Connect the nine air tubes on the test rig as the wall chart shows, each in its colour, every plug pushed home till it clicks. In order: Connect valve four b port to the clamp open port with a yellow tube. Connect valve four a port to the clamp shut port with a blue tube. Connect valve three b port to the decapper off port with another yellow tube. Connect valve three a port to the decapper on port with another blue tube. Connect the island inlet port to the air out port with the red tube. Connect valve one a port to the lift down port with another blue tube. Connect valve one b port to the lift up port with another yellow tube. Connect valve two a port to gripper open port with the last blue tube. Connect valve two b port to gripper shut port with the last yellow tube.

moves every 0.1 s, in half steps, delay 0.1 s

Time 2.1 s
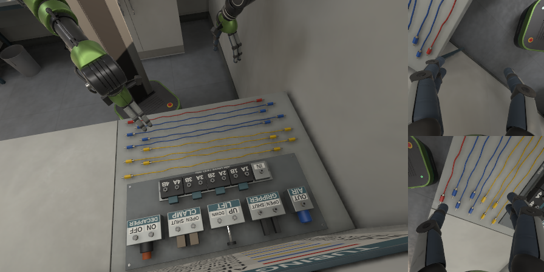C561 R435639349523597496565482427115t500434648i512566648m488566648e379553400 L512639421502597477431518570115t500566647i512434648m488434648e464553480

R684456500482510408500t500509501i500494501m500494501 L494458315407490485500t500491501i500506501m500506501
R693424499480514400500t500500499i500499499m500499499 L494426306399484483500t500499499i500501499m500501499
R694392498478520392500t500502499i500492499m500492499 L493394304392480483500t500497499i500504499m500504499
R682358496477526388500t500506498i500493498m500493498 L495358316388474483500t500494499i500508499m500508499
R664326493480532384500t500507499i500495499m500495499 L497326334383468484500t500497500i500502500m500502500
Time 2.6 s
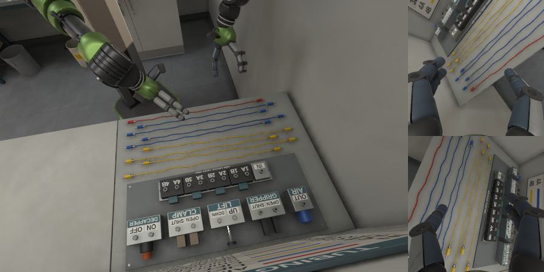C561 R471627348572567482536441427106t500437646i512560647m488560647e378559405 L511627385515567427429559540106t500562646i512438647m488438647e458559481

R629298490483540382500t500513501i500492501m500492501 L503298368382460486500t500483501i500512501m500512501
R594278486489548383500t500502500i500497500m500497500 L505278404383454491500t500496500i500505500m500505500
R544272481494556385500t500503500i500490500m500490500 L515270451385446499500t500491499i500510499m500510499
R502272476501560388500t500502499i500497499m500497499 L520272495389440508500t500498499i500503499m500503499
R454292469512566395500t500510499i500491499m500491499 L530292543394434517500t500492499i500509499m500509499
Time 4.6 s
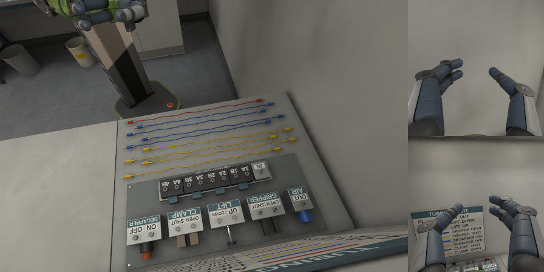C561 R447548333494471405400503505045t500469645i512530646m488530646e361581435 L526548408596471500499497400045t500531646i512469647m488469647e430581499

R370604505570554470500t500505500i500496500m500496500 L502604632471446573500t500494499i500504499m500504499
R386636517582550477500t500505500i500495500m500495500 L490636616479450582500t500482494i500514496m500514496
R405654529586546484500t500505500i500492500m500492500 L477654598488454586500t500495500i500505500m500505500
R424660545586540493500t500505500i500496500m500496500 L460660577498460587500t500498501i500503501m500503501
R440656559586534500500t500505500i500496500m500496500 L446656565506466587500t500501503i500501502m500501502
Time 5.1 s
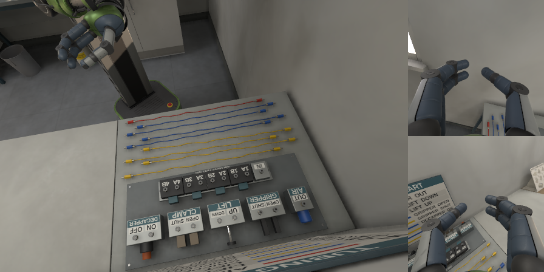C561 R424575336461524411409506542029t500476645i512523646m488523646e358583438 L525575431591524534536494407025t500521644i512478646m488478646e427583502

R450642572585526505500t500501500i500499500m500499500 L431642553508474584500t500499501i500503501m500503501
R459624580580520508500t500510497i500492498m500492498 L421624547510480580500t500492497i500507498m500507498
R464604584572514508500t500502500i500497500m500497500 L417604540513484572500t500499500i500502500m500502500
R472584582563510509500t500510497i500493498m500493498 L420582534512490563500
R482554560544506507500t500519492i500486495m500486495 L443554522510494543500
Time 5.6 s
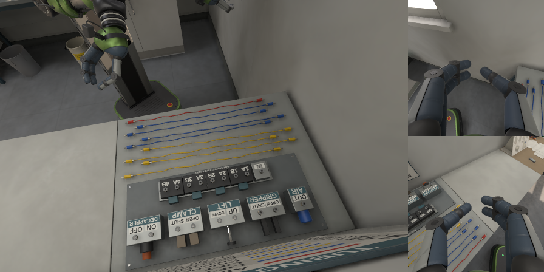C561 R416599350449560438416479550018t500483644i512518646m488518646e358583438 L511599440564560548545521413018t500517644i512482646m488482646e427583503

R490528534t500497501i500501501m500501501 L468528512
R497510514510502501500 Lt500501500
R498502504
hold
hold
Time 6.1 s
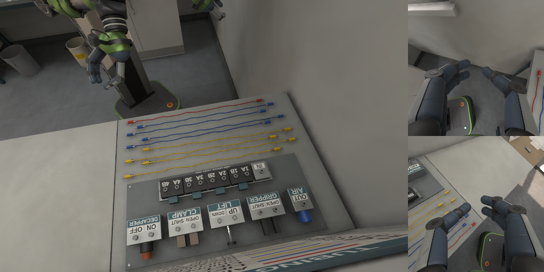C561 R414605356446567449417470548020t500481645i512518646m488518646e358583438 L505605442554567551543530415021t500520645i512481646m488481646e427583502

hold
hold
R497496502 L498496504
hold
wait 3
B503502497
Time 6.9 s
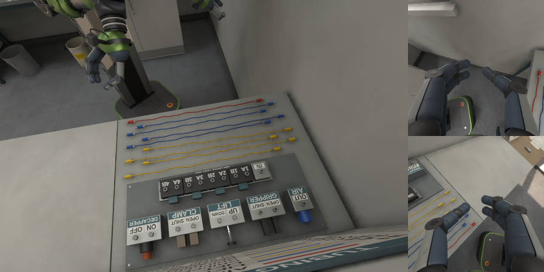C561 R414604356446567449417470548020t500481645i512518646m488518646e358583438 L505604442554567551543530415021t500520645i512481646m488481646e427583503

B509507492
B516512487
B523516482
L507504500 B529520476
R505500501 B535525471
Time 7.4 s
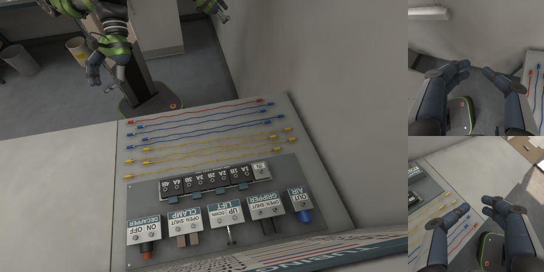C561 R416604351443567452420470552020t500481645i512518646m488518646e366582435 L512604432557567548538530413021t500520645i512481646m488481646e438582496

B539528467
B544531464
B548533461
B552535458
B554537455
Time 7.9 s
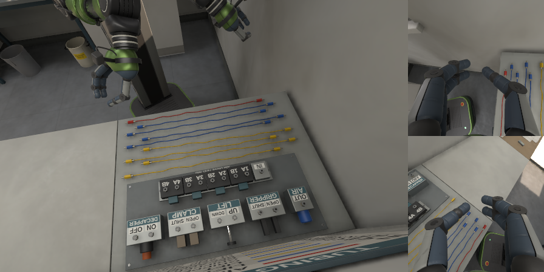C561 R423604339438567459427470562020t500481645i512518646m488518646e381583430 L528604407563567540527530409021t500520645i512481646m488481646e459583482

B556538454
B556539453
B557539453
B556538454
B554537456
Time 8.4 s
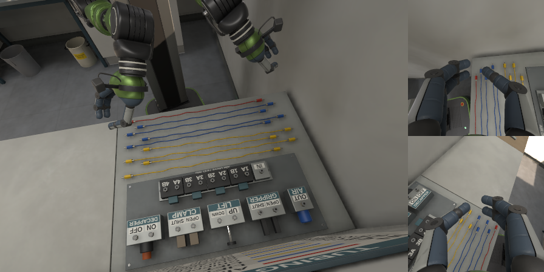C561 R429604318431567472441470575020t500481645i512518646m488518646e406583415 L545605365569567528509530405021t500520645i512481646m488481646e494583450

B552536457
B549534459
B545531463
B540528467
B535525471
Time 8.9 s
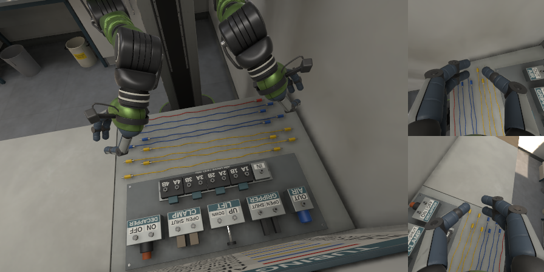C561 R430605302428567483452470583020t500481645i512518646m488518646e422583401 L552605332572567517495530405021t500520645i512481646m488481646e514583423

B529521475
B523517480
B517512485
B511508491
hold
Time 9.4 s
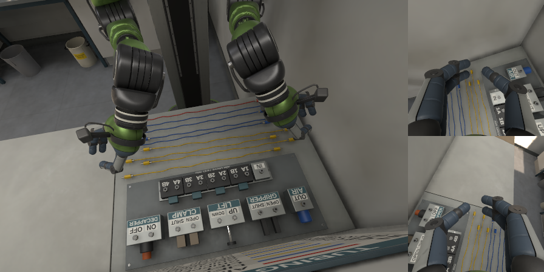C561 R430605295427567488458470586020t500481645i512518646m488518646e429583394 L554605316573567512488530405021t500520645i512481646m488481646e522583410

hold
R496498505500500500500
hold
hold
hold
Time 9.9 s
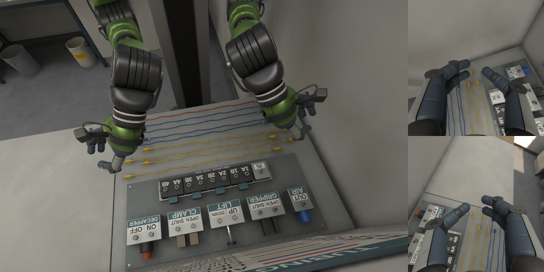C561 R429604296427567488458470586020t500481645i512518646m488518646e429583394 L553604317574567512488530405021t500520645i512481646m488481646e522583410

hold
hold
hold
hold
R499500503 L499500503
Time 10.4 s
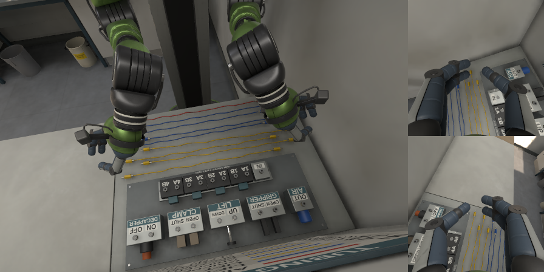C561 R430604295427567488458470586020t500481645i512518646m488518646e429583394 L554604316573567512488530405021t500520645i512481646m488481646e522583410

R498510501e502508496 L501510502e500508496
R500522500e502522496 L500522500e500522496
R501536502e501538497 L500536500e500538496
R501548502e501548497 L498548501e501548497
R499560503e500554500 L499560503e500554500
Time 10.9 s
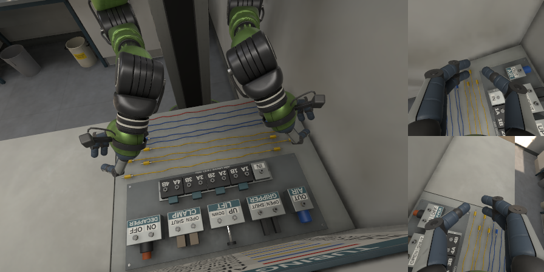C561 R430609295427567488458470586020t500481645i512518646m488518646e429585394 L554609316573567512488530405021t500520645i512481646m488481646e522585410

R499566503e500556500 L499566503e500556500
R499562503e500556500 L499562503e500556500
R499558503e501556497 L499558503e501556497
R499556503e501556497 L499556503e501556497
R499556503e501556497 L499556503e501556497
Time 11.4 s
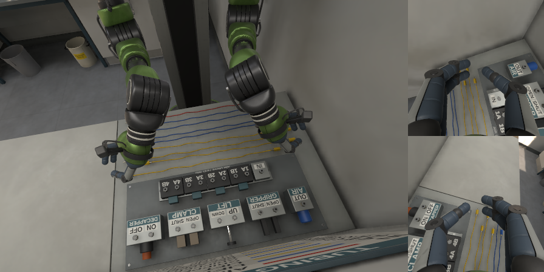C561 R430622295427567488458470586020t500481645i512518646m488518646e429599394 L554622316574567512488530405021t500520645i512481646m488481647e522599410

R499556503e501556497 L499556503e501556497
R499552503e502556496 L499552503e501556497
R499552503e502556496 L501554502e501556497
R500552500e502556496 L501554502e501556497
R500556500e501556497 L501556502e501556497
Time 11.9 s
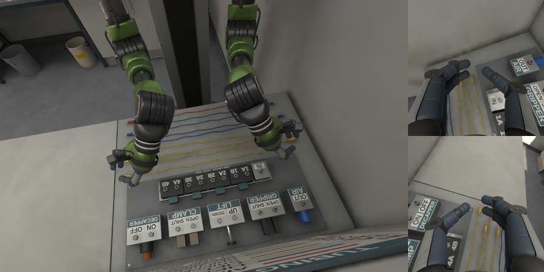C561 R430633295427567488458470586020t500481645i512518646m488518646e429608394 L554633316573567512488530405021t500520645i512481646m488481646e522608410

R500556500e501556497 L499554503e501556497
R499556503e501556497 L499554503e501556497
R499556503e501556497 L499554503e501556497
R499556503e501556497 L499556503e501556497
R499554503e501556497 L499554503e500556496
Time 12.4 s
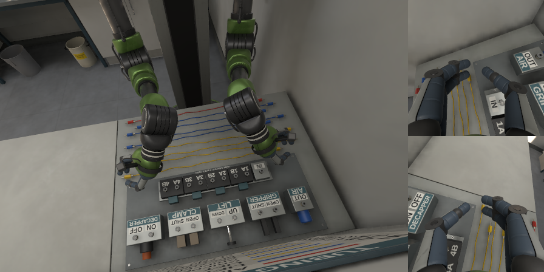C561 R430645295427567488458470586020t500481645i512518646m488518646e429622394 L554645316573567512488530405021t500520645i512481646m488481646e522622410

R499546503e502556496 L499548503e500556496
R499534503e501548495 L500536500e500548493
R501520502 L500520500
hold
hold
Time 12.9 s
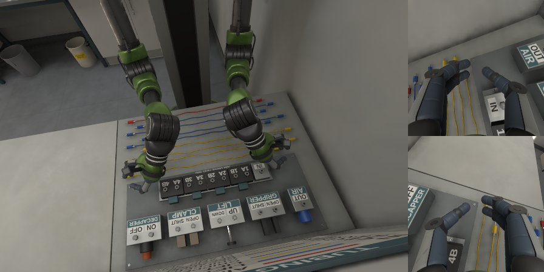C561 R430652295427567488458470586020t500481645i512518646m488518646e429630394 L554652316573567512488530405021t500520645i512481646m488481646e522630410

hold
R486500511 L503500517
R470502520 L507502531500498500500
R449510535 L512510551
R437522542500498500500 L516522565500496500500
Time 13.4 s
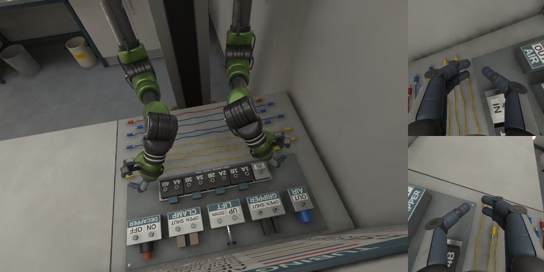C561 R427652297427567488458470586020t500481645i512518646m488518646e428631395 L554652318573567513489530405021t500520645i512481646m488481646e522631411

R439542541 L515542563
R451558534 L512558551
R470562520 L509562530
R486556511 L505556516
R495536503 L501538506
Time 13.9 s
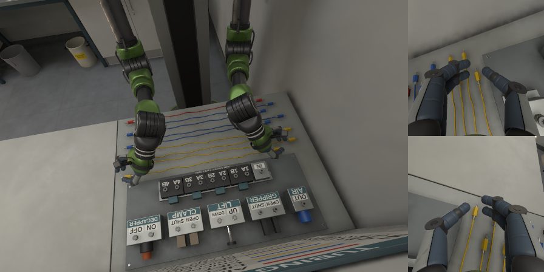C561 R417662303427567487457470585020t500481645i512518646m488518646e422634405 L557662328573567514490530405021t500520645i512481647m488481647e523634422

hold
L499506503
hold
hold
hold
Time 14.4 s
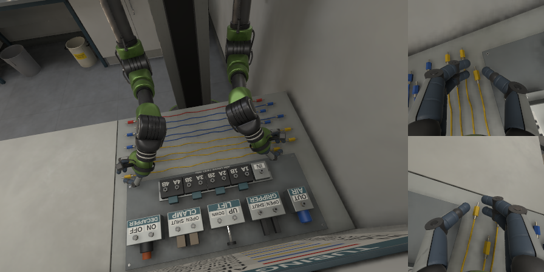C561 R417665303427567487457470585020t500481645i512518646m488518646e422634406 L557665329573567514490530405021t500520645i512481646m488481647e523634423

R499508505 L500508504
R496520509 L501518509498502501500
R495532515500498500500 L500532512
R495540515 L500538512498504501500
R497540511 L499538510t500494498i500505499m500505499
R497538507 L499532505t500497500i500503500m500503500
